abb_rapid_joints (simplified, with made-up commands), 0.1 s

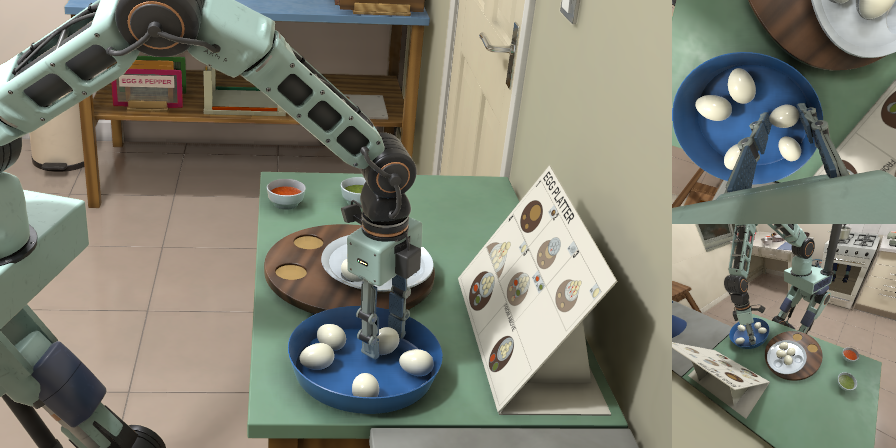R joints 3 48 25 91 -21 42 -125, 571 158 37, 4 9 -100, 43 90 10, 48. Torso joints 262. Camera 764 -946 819, -21 85 -48, 96 26 5
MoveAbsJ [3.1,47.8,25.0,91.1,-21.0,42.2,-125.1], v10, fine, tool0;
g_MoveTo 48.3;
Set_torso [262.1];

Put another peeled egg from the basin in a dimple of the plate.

MoveAbsJ [3.4,47.1,25.3,91.1,-20.8,42.8,-125.3], v30, fine, tool0;
g_MoveTo 47.0;
